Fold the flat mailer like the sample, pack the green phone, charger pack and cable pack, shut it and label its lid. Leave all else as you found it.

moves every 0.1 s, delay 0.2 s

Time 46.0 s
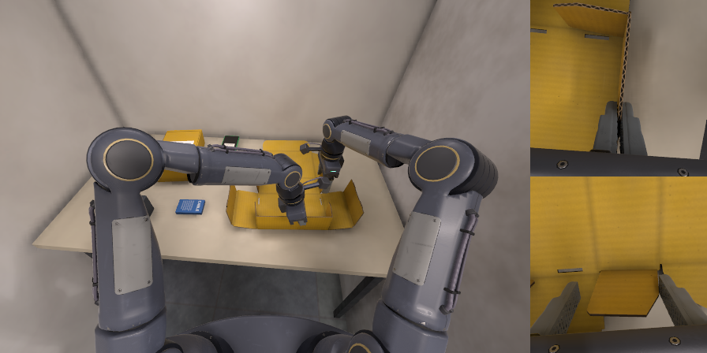C547 R549645381500600502499498600080e573560310 L526644339531595500501500400003e444554309 E500546

R498490476
R499493474
R500496473
R499500472
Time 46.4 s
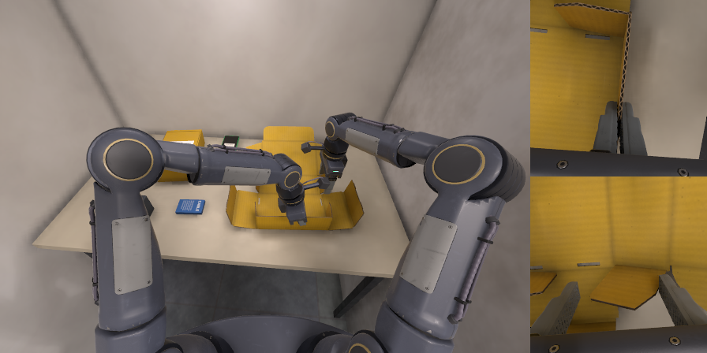C547 R549639375500600503498497600080e574554304 L526644339531595500500500400003e444554309 E500546

R499504472
R499508472
R500512473
R500515477
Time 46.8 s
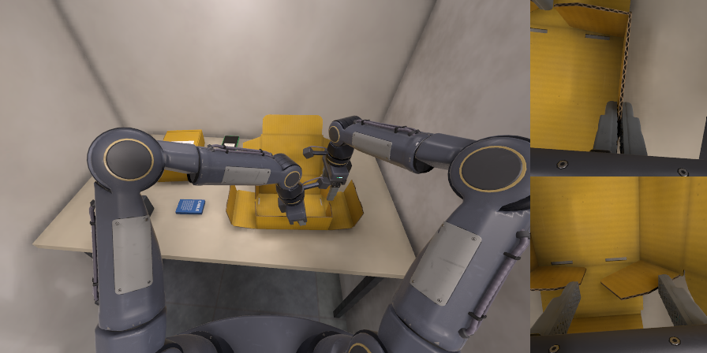C547 R549636366500600503499497600079e576549296 L526644339531595500500500400003e444554309 E500546

R500513485
hold
hold
hold
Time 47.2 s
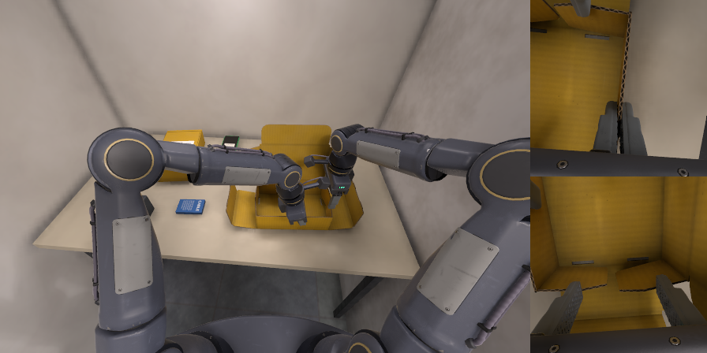C547 R549637359500600503498497600075e577546292 L526644339531595500500500400003e444554309 E500546

L500505503500498500527
hold
hold
hold
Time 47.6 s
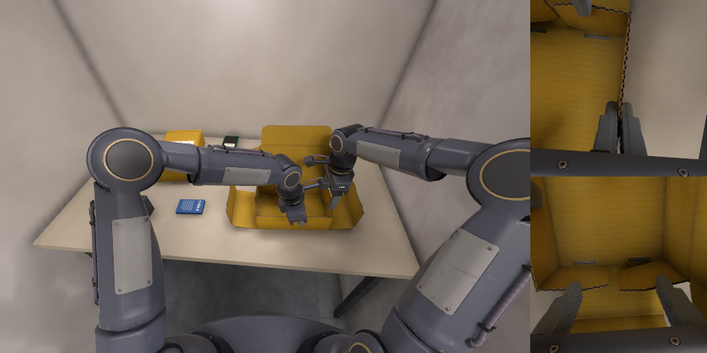C547 R549637359500600503498497600075e577546292 L526644339531595500500500400003e444554309 E500546

hold
hold
L497485498500500500500
L493461496500502500500
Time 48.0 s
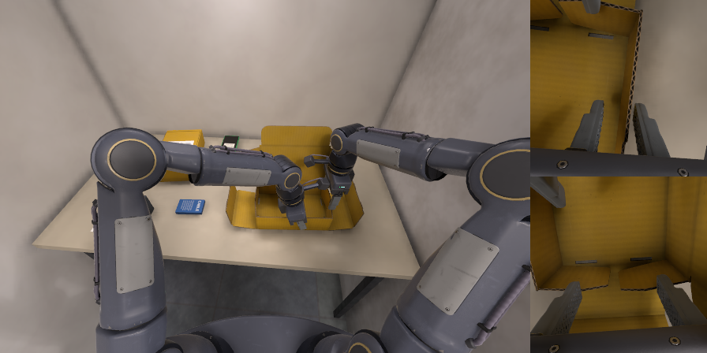C547 R549637358500600501498499600077e577546291 L526646339531595500502500400030e444555309 E500546

L487452497498498500540
L482463500495489500540
L477477504492481499540
L474486507490475498540
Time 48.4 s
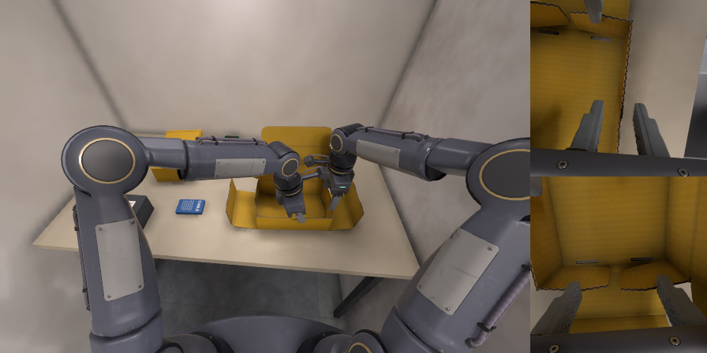C547 R549637358500600501498499600077e577546292 L523632339531595500503499400030e440550304 E500546

L472489508489473498540
L472490509489473499540
L472490509489472499532
L472490509488471499500
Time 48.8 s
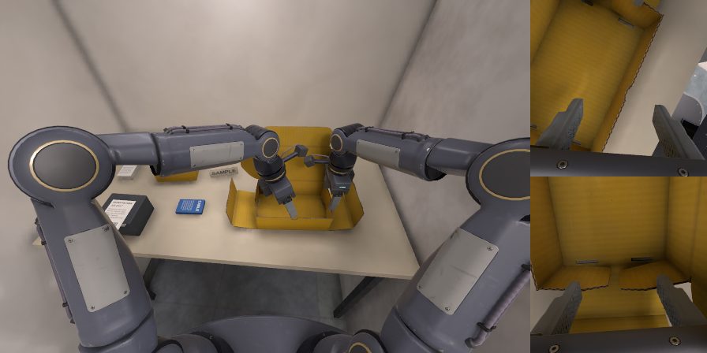C547 R549637358500600500498500600077e577546292 L512625341534594498536485408078e432546298 E500546

L472490508489472498500
L472490509489472498500
L472490509489473499500
L472490510489472499500
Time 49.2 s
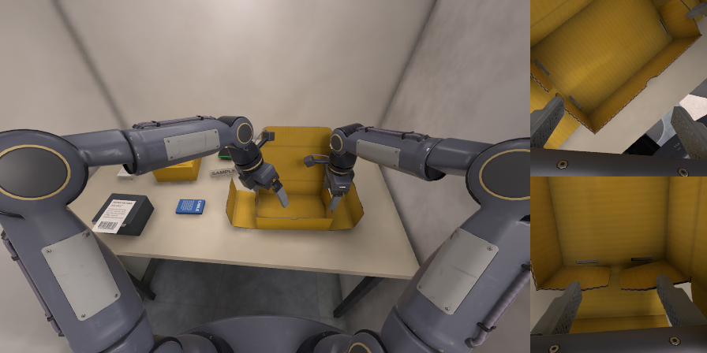C547 R549637358500600500498500600077e577546292 L499620346538593497571469436110e427544292 E500546

L472491510489471499500
L473493509489472498500
L469498512491479492500
L463506518495491481500
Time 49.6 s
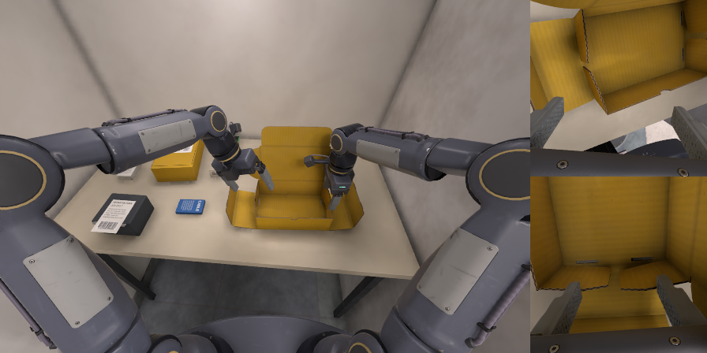C547 R549637358500600500498500600077e577546292 L487616350541591498589460477110e424542287 E500546

L467508517498497480500
L484504508500500489500
L499500500
hold
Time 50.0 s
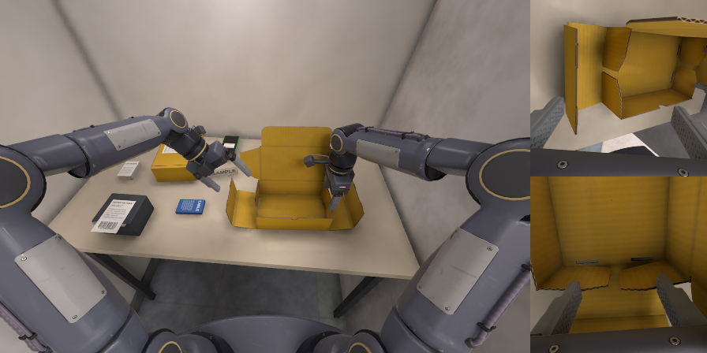C547 R549637358500600500498500600077e577546292 L472618357560580499580440500110e415545286 E500546

hold
hold
hold
L501500499
hold
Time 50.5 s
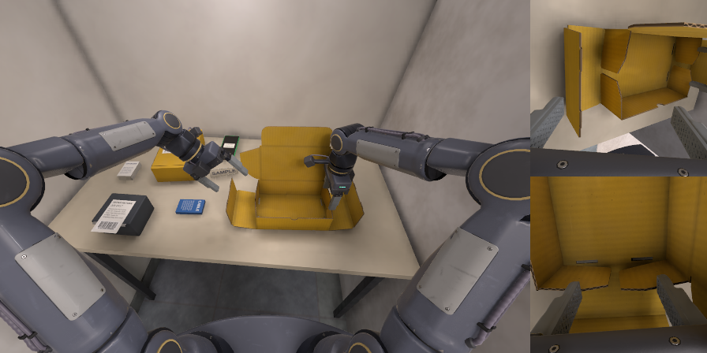C547 R549637358500600500498500600077e577546292 L472618357562579499579438499110e414546287 E500546

L501500499
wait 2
L504522499
L508544500
L511549500e496517523
L513544499
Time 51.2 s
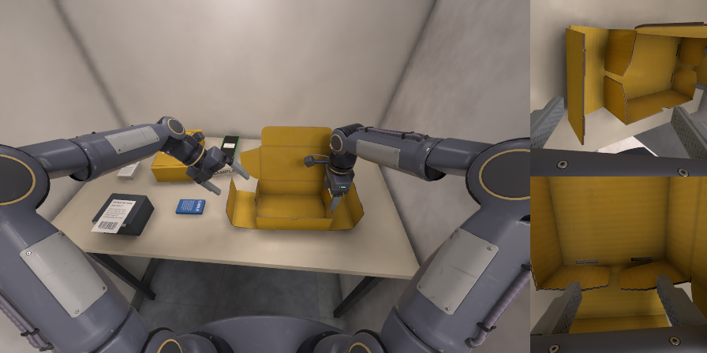C547 R549637358500600500499500600077e577546292 L473625357562579499579438499110e414547288 E500546

L512534498
L510526498
L514514499
L518503500
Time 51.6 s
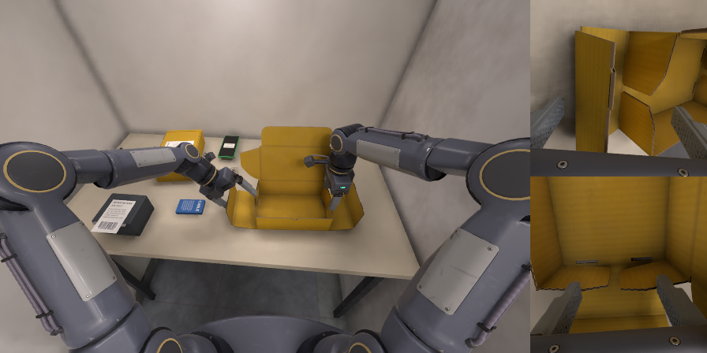C547 R549637358500600501499499600077e577546292 L478643357562579499579438499110e413554297 E500546

L516492499500500500500
L510484499500500499500
L512478499500500497500
L514477499500500495500
